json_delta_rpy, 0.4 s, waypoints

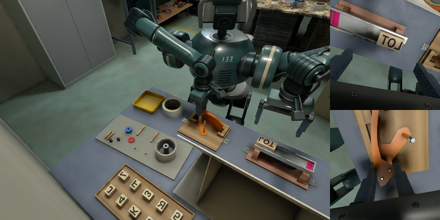R 307 31 927, 0 0 -100, 99 -13 0, 31. L 352 301 1009, 0 0 -100, 0 -100 0, 110. Base. Camera 869 229 1513, -59 -40 -70, -49 87 -7

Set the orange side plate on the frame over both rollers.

{"right": {"position": {"x": 0.0, "y": 0.0, "z": -5.9}, "grip": 0.21}, "base": {"forward": -0.1, "left": 0.0, "turn_left": 0.0}}
